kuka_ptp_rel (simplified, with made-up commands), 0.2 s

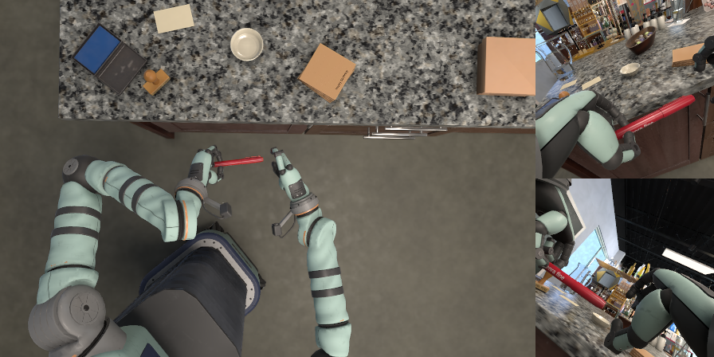R joints 84 11 -78 53 -137 -28 -120, 558 242 79, 9 85 -51, 27 48 84, 22, tips 13 15 91, 14 64 92, 5 37 62. L joints 34 56 -14 137 137 158 -142, 458 303 67, 37 -17 -91, -49 -87 -4, 3, tips 15 -27 90, 16 -45 92, 6 -38 53. Torso joints 230. Camera 503 217 927, 2 -1 -100, 78 -63 2

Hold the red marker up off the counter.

R: PTP_REL {A1 -0.09, A2 0.01, A3 0.02, A4 0.04, A5 -0.01, A6 -0.01, A7 -0.06}
R: GRIP(22.0)
L: PTP_REL {A1 0.06, A2 0.10, A3 -0.28, A4 -0.05, A5 0.24, A6 -0.26, A7 0.54}
L: GRIP(0.0)
L: SET_thumb({thumb_x -0.1, thumb_y 2.6, thumb_z 1.4})
